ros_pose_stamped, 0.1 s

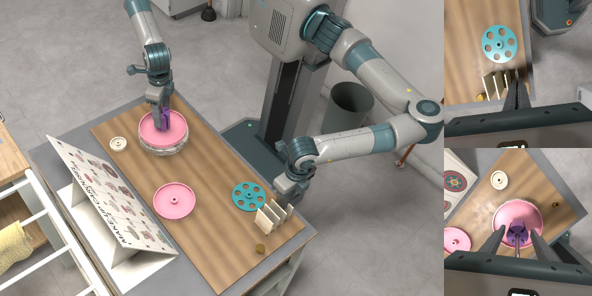R 625 28 120, 0 0 -100, -79 -61 0, 70. L 498 522 81, 0 0 -100, -100 -1 0, 3. Base. Camera 1101 864 1175, -42 -45 -79, -78 62 6
right_pose: {position: {x: 0.6254, y: 0.0285, z: 0.1196}, orientation: {x: -0.896, y: 0.443, z: 0.000, w: 0.000}}
right_gripper: {position: 0.0701}
left_pose: {position: {x: 0.4975, y: 0.5218, z: 0.0813}, orientation: {x: -0.710, y: 0.704, z: -0.001, w: 0.000}}
left_gripper: {position: 0.0029}
base: {forward: 0.0000, left: 0.0000, turn_left: 0.000}

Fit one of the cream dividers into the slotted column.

right_pose: {position: {x: 0.6261, y: 0.0281, z: 0.1285}, orientation: {x: -0.896, y: 0.443, z: 0.000, w: 0.001}}
left_pose: {position: {x: 0.4991, y: 0.5120, z: 0.1109}, orientation: {x: -0.710, y: 0.704, z: -0.002, w: 0.001}}
left_gripper: {position: 0.0003}
